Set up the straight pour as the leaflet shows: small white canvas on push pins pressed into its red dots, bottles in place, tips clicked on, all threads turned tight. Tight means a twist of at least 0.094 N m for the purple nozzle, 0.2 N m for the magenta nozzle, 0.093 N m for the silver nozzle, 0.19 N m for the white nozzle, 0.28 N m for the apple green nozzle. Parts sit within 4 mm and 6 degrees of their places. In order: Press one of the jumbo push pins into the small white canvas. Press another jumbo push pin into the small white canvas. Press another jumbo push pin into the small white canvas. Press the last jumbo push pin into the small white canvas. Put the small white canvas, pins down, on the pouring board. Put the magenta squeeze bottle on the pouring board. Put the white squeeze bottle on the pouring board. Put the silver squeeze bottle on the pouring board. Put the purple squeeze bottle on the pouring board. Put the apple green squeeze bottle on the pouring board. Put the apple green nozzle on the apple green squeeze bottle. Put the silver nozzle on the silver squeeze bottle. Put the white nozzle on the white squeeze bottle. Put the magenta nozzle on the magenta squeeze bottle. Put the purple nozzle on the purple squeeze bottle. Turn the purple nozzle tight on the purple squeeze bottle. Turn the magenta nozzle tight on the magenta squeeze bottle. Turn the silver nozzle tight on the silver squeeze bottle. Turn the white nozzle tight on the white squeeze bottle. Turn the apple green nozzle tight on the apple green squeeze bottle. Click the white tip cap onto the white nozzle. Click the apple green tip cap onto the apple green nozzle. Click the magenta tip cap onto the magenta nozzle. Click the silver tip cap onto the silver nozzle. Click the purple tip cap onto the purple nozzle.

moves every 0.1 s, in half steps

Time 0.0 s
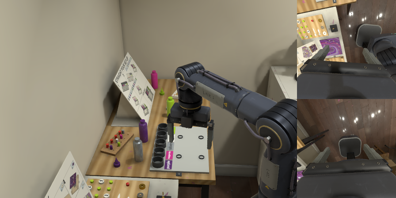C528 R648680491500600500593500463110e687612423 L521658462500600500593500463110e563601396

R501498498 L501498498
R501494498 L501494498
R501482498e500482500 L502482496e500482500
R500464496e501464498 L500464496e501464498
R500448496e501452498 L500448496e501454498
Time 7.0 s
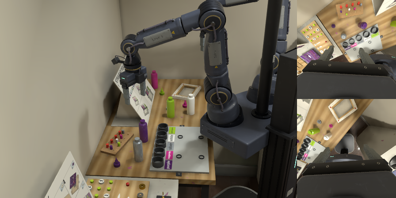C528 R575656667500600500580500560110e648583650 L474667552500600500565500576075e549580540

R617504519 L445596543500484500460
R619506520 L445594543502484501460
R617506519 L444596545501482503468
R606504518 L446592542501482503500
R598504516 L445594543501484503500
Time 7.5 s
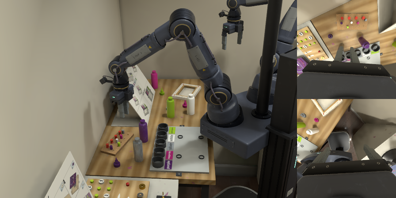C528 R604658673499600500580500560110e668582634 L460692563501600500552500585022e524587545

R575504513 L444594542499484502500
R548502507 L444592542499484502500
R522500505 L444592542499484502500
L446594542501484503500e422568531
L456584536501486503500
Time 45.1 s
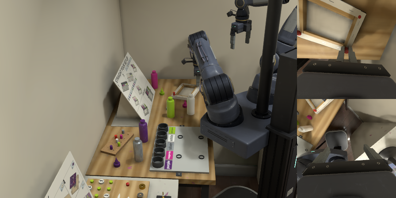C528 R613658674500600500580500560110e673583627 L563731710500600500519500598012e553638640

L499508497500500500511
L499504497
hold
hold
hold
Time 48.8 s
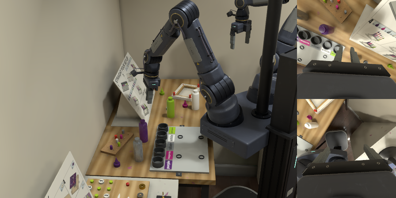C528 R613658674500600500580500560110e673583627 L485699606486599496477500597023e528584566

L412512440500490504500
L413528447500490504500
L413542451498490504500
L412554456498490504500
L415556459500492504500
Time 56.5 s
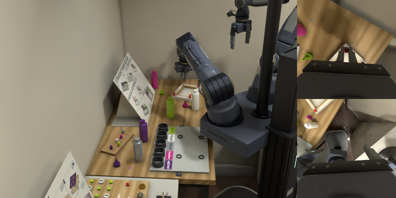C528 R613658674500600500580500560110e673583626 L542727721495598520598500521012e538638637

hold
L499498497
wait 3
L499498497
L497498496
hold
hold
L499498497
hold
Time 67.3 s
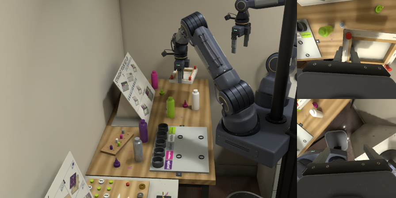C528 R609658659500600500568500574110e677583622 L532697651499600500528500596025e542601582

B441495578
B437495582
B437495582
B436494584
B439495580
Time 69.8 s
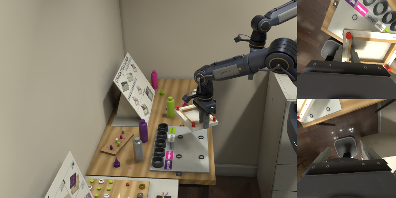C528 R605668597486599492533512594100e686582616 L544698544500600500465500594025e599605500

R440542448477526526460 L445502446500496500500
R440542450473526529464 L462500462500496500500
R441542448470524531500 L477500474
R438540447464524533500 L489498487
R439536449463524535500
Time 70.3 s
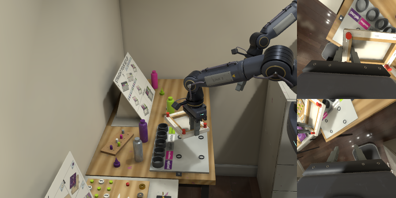C528 R589679583459588475546543578050e674582618 L534698535501600500463500593025e595609497

R446530458467522532500
R459526467473518529500
R464522474475516525500
R459524471472520528500
R447524463464524538500e383596597
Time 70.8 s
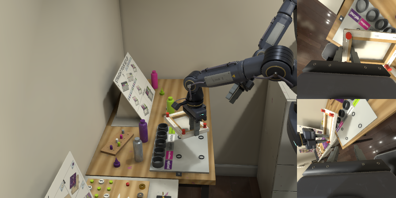C528 R577686575435567464543572555050e657590629 L534698535501600500463500593025e595609497

R442526456460528542500e354624583
R442524456458532546500e338640550
R445526462462534546500e332644501
R445528462464538547500e329650459
R445526462469538545500e351660439
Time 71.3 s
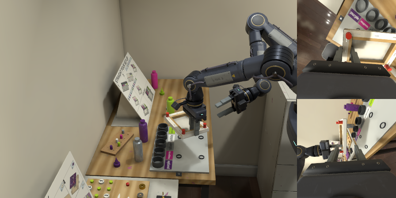C528 R562693565407524471520597515050e617624637 L534698535501600500463500593025e595609497

R449524468476532537500e394642439
R453520477482526529500
R465510486491516518500
R477502492497508510500
R488498496
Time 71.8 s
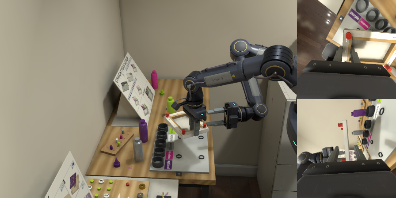C528 R551697560401500488500600500050e601647626 L534698535501600500463500593025e595609497

hold
hold
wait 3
R504498497 L504496500
hold
hold
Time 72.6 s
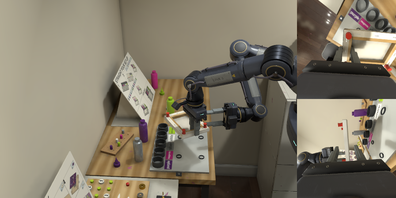C528 R550697559401500488500600500050e601647625 L534698535501600500463500593025e596609497

L502498501
hold
R501498498
R492498498
R481498497
R470500497
R462500496499498497500
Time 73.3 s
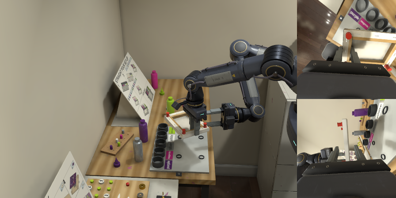C528 R547697559401500488500600500050e601647625 L534698535501600500463500593025e596609497

R458500494
R460498495
R471498496
R480496496
hold
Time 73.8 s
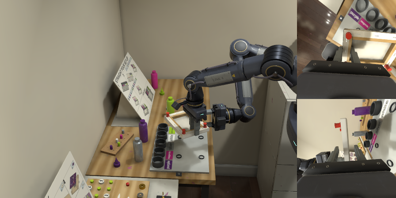C528 R537698558401501487501600500050e600646624 L534698535501600500463500593025e596609497

R498498499
hold
R502500501500500500460
R503500499500500500460
R503500499500500500460
hold
R503498499502500501460
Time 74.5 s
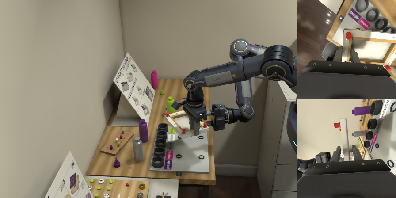C528 R537698558401501487501600500030e600646624 L534698535501600500463500593025e596609497

R501498498502500501470
hold
hold
R502498501
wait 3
L503498499500500500520
hold
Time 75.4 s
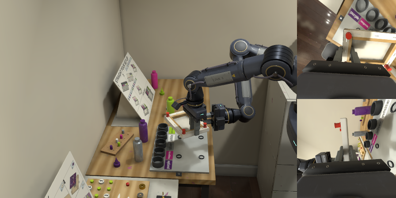C528 R537698558401501487501600500017e600646624 L534698535501600500463500593025e596609497

hold
hold
hold
hold
L501494498
L501486498
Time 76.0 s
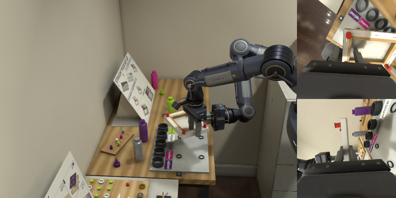C528 R537698558401501487501600501017e600645624 L534698535501600500463500593045e596608497

L502470496
L505456496500502500500
L505448482500506500500
L506446463500514500500
R503498499506500501500 L510454438500524500500
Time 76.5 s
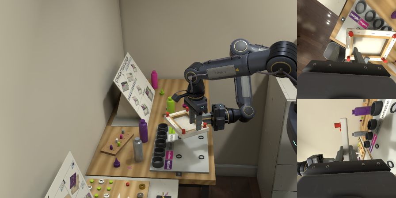C528 R537698558401501487501600500017e600645624 L535687531501600500467500595045e599604493

R503498499519500503500 L515462415502532501500
R501498498542500506500 L517466400502538501500
R501498498566500508500 L518468394500540500500
R501498498585500511500 L517470400500538500500
R503498499594500511500 L516472406500534500500
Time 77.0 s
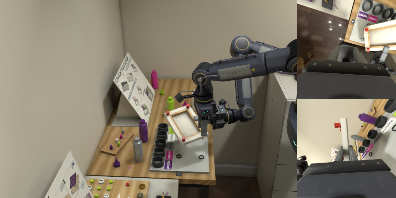C528 R537698558401501487496590542017e599638616 L539679508500600501498499600045e608597477

R503498499598500511500 L513478425499528502500
R502498501598502511500 L510486451500518500500
R502498501595502512500 L506492476500510500500
R502498501598500511500 L503496490
R504498502598500511500
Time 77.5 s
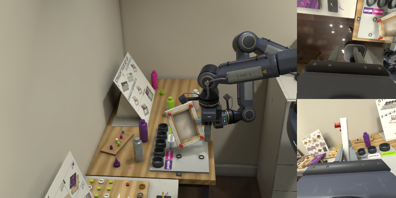C528 R537698558401501488489524596017e599627598 L540676496500600501514499599045e612595471

R504498502596500510500
R502498501598500511500
R503498499598500511500
R503500499597500513500
R504502502594500511500
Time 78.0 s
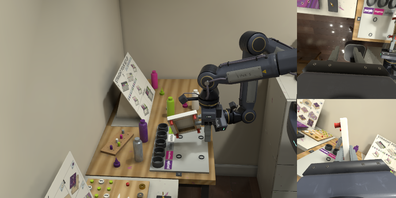C528 R537698557401501488490440580017e602621579 L540676496500600501514499599045e612595471

R504506502589500511500
R506514501581500509500
R508522502574500510500
R510530503568500509500
R514540503555500507500
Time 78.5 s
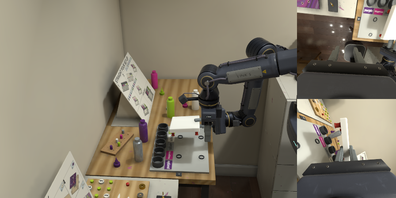C528 R538702558401500488497402521017e604625561 L540676496500600501514499599045e612595471

R517550502540500505500
R521560502525500504500
R525572504
R524570506
R516558504
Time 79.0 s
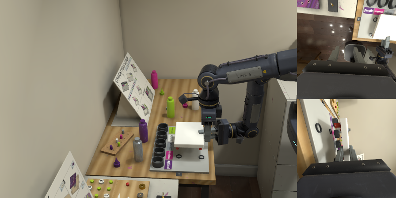C528 R542717558401500488500400500017e601642554 L540676496500600501514499599045e612595471

R511542501
R506528501
R504514502
hold
hold
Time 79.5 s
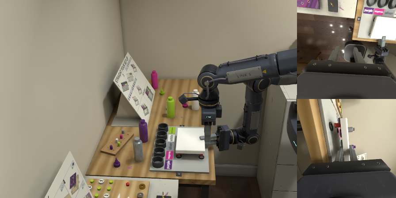C528 R544726558401500488500400501017e599648553 L540676496500600501514499599045e612595471

R502498501
hold
hold
hold
L503498504
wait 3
R502500501501500503500
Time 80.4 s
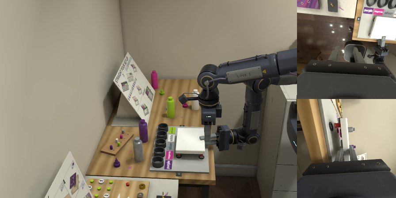C528 R544726558401500488500400501017e599648553 L540676496500600501514499599045e612595471

R501504503
R503510504
R503512504
R501510503
R502508501502500501510
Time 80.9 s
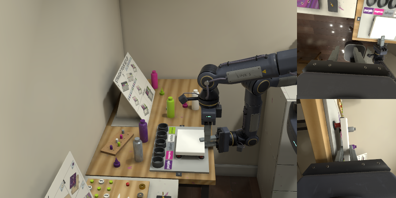C528 R544728559401499488501400500017e599652553 L540676496500600501514499599045e612595471

R502504501502500501507
hold
hold
hold
hold
R504500502
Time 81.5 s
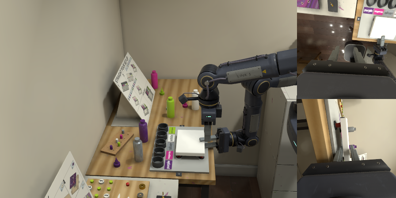C528 R544729559401499488501400499024e599652553 L540676496500600501514499599045e612595471

R511500501e497500505
R520500504
R534500504
R542500506
R538498504
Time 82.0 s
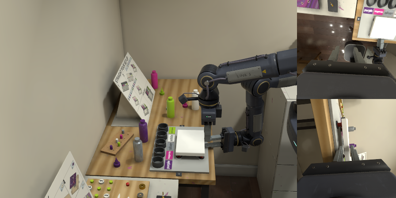C528 R549729559401499488501400499024e599653553 L540676496500600501514499599045e612595471

R526496502
R512498502
hold
hold
R504498502
hold
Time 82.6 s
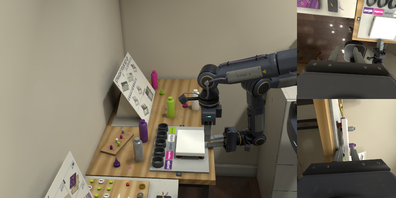C528 R552729560401499488501400499024e599653553 L540676496500600501514499599045e612595471

R502492501498500499500
R502488501497500496500
R502482501492500485500
R503480499485498472500
R501482498480496457500
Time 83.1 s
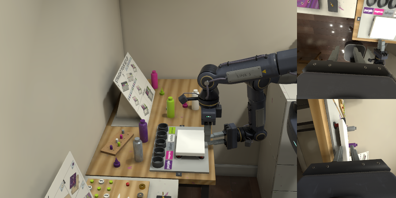C528 R552726560401509487491401505024e599644555 L540676496500600501514499599045e612595471

R504490497475494444500
R506492497476492438500
R511494497479490437500
R511494497484486440500
R511492497488484442500
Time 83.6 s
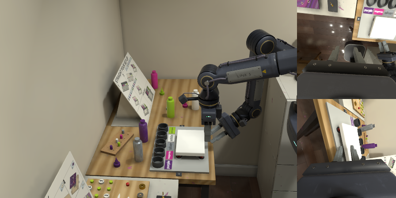C528 R554724559419553475442421519024e606615571 L540676496500600501514499599045e612595471

R514490496493484444500
R515490497500484445500
R513490500505484448500
R512488504510486451500
R510486507516488457500
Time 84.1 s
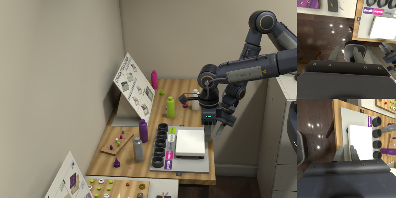C528 R557722558455583468411456509024e614604599 L540676496500600501514499599045e612595471

R511484506521490457500e499522570
R512484507525490457500
R516486504528492460500
R515486506531496467500
R512486507531498471500
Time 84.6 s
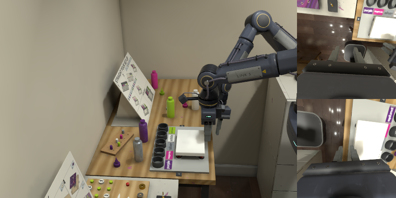C528 R559718560488598487401488497024e612607604 L540676496500600501514499599045e612595471

R508490506525500479500
R506492506518502487500
R504496505510502494500
R504498502504500497500
hold
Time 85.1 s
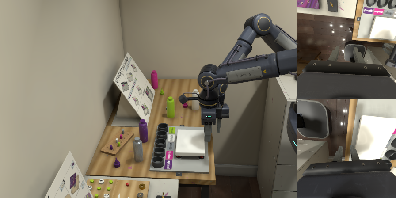C528 R560716561499600500400499496024e610609597 L540676496500600501514499599045e612595471

hold
R502498501
hold
hold
R501500503
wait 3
B503499499
B512497496
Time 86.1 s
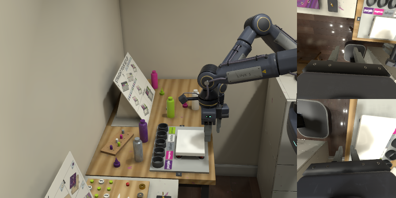C528 R560716561499600500400499496024e610609597 L540676496500600501514499599045e612595471

B525494492
B538490488
R498502504 B548487485
B556485483
L504496502 B561484481
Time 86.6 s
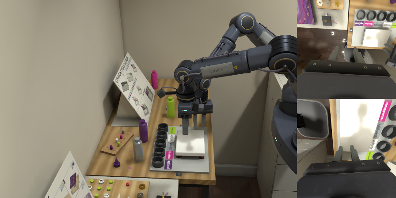C528 R542716575499600500400499501024e593609609 L519676511500600501518499598045e590595483

B561484480
B558485481
B551486483
B543489486
B532492490
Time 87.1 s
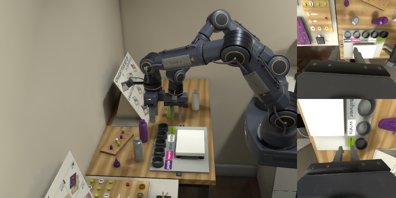C528 R520716594500600500400500506024e572608626 L494676531500600501524499597045e561595500

B518496495
hold
hold
hold
hold
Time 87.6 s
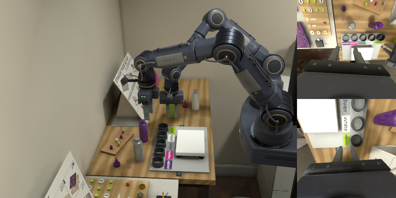C528 R515716598499600500400499508024e569608628 L488675535500600501525499597045e556595502

hold
hold
hold
R502490501 L503492499
R501482507500502500500 L500486496
